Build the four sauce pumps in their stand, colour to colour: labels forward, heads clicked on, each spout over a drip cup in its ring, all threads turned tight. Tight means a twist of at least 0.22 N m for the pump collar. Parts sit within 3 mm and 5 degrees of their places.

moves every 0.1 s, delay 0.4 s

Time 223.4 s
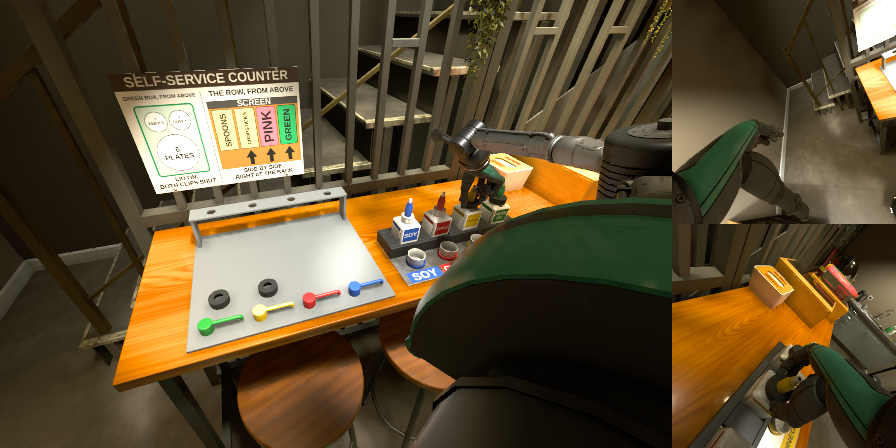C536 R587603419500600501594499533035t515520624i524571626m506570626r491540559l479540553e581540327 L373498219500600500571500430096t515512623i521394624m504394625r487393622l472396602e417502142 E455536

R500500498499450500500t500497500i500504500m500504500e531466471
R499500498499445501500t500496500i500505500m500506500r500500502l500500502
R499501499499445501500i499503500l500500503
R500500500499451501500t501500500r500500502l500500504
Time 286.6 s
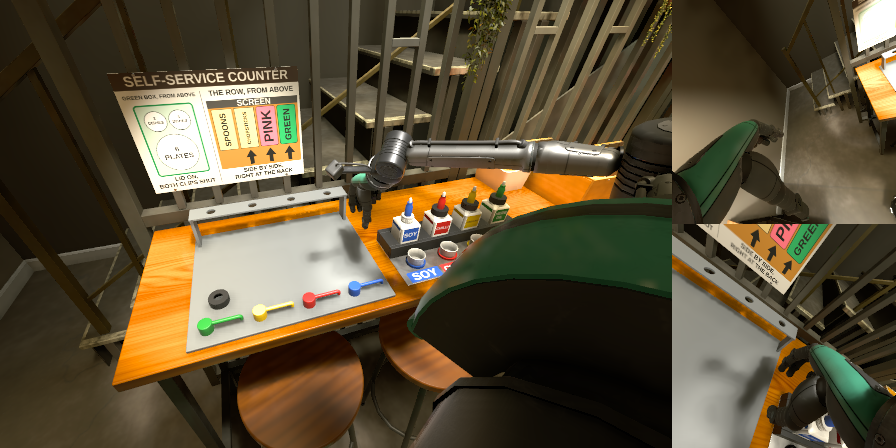C536 R505599392499600501475499597052t515513624i524580625m506580625r490540566l478539559e584536324 L373498219500600500571500430096t515512623i521394624m504394625r487393622l472396602e417502142 E455536

R451505480500501500500
R451504480e462519517
R452504478
R452504477
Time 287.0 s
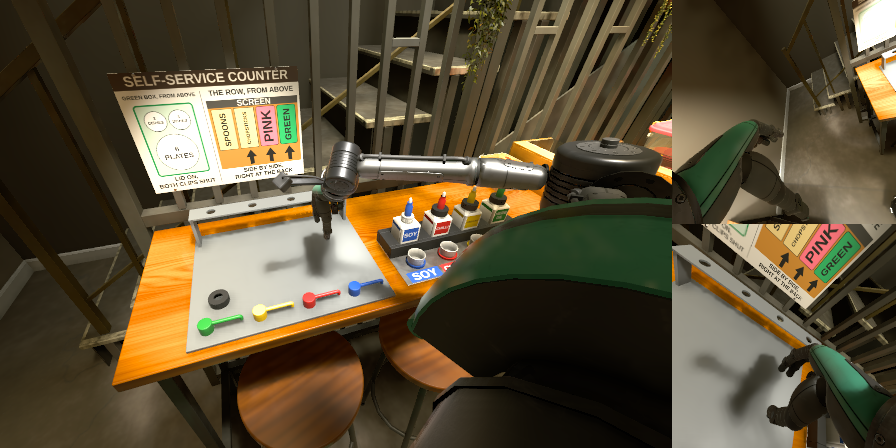C536 R486601385499600501475499597052t515513624i524580625m506580625r490540566l478539559e575543331 L373498219500600500571500430096t515512623i521394624m504394625r487393622l472396602e417502142 E455536

R453505475
R455505472
R457507470
R457509470500500501500e458512500
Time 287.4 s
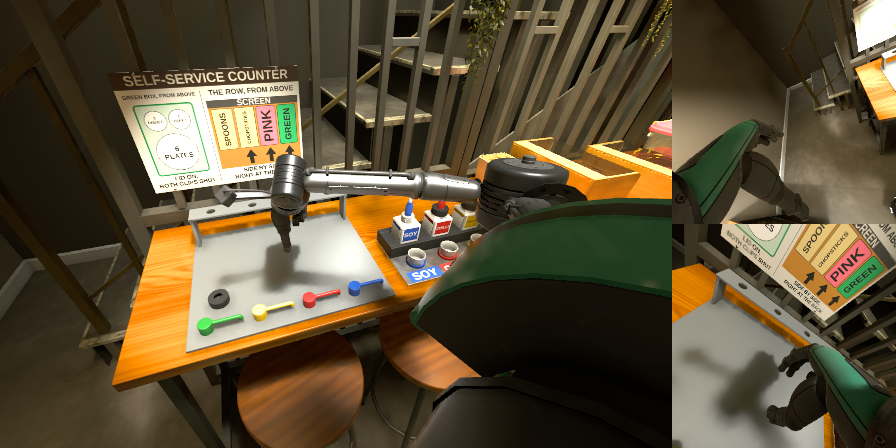C536 R465603375500600501476499597052t515513624i524580625m506580625r490540566l478539559e559552338 L373498219500600500571500430096t515512623i521394624m504394625r487393622l472396602e417502142 E455536

R461514472500501501500e460512497
R467522475e466513495
R476526481
R487523491
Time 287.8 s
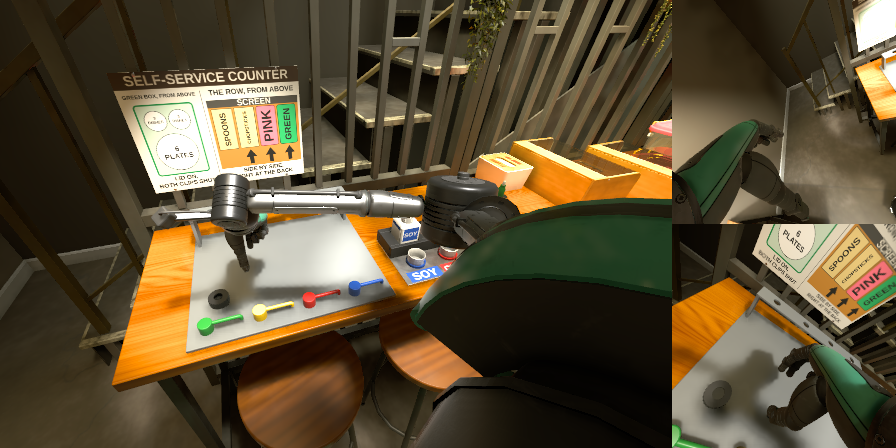C536 R446605363500600501476499597052t515513624i524580625m506580625r490540566l478539559e541560340 L373498219500600500571500430096t515512623i521394624m504394625r487393622l472396602e417502142 E455536

R496515497
R500507499
hold
hold
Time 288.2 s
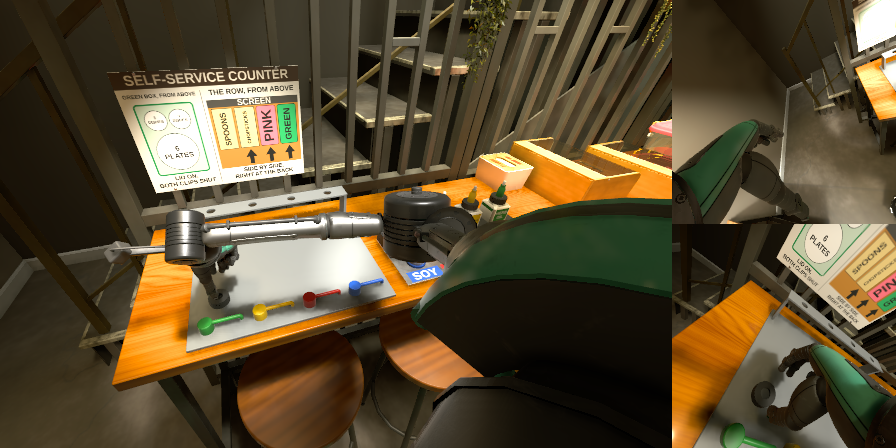C536 R433614354499600500477499597052t515513624i524580625m506580625r490540566l478539559e526565338 L373498219501600500571500430096t515512623i521394624m504394625r487393622l472396602e417502142 E455536

hold
R501506500
R501512500500499500500
R501514500
R501512500499499499500t500503500i499497500m500498500
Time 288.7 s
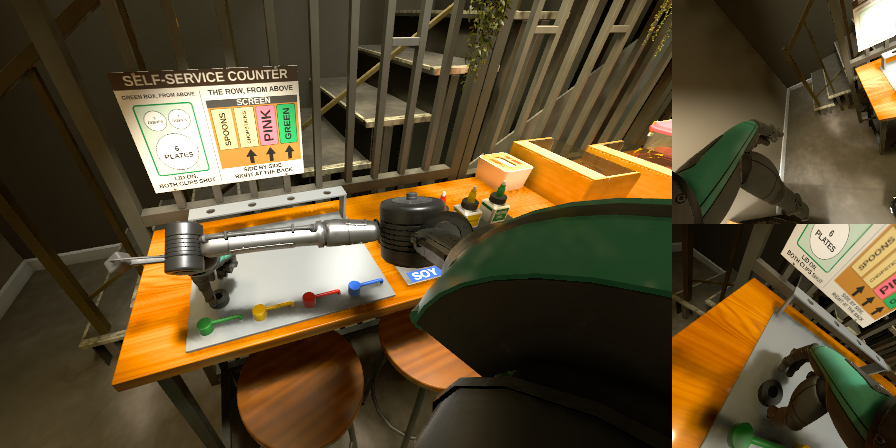C536 R433617354499600500477499597052t515513624i524580625m506580625r490540566l478539559e525567337 L373498219500600500571500430096t515512623i521394624m504394625r487393622l472396602e417502142 E455536

R500511499t500505500i499495500m500495500
R500509499500500500500t500505500i500495500
R500505500t500505500i500495500m500496500
Rt500504500i500495500m500496501
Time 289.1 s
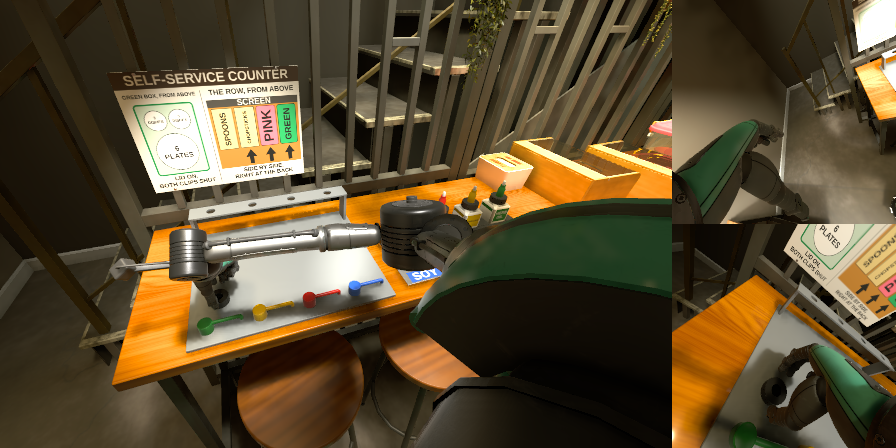C536 R433622354499600500476499597051t515513624i524580626m506580625r490540566l478539559e525569337 L373498219501600500571500430096t515512623i521394624m504394625r487393622l472396602e417502142 E455536

Rt500504500i500494500m500496501
Rt500504500i500497500m500495500
Rt500499500i500500499m500494500
Rt500504499i500497499m500498499
